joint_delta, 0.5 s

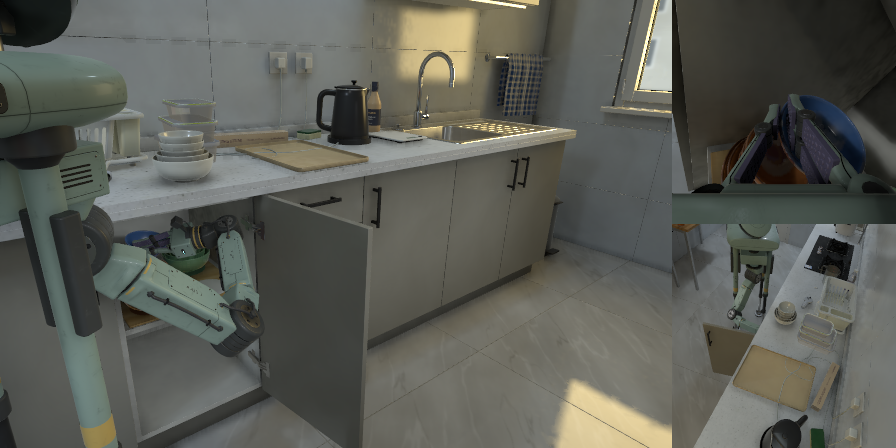R joints 45 45 -74 101 -59 82 -94, 592 265 647, -48 85 -20, 74 52 42, 9. Torso joints 434. Base. Camera -258 -692 1150, 86 38 -34, 41 -91 2

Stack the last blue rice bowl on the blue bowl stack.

R273593540332496441509491 B500500500
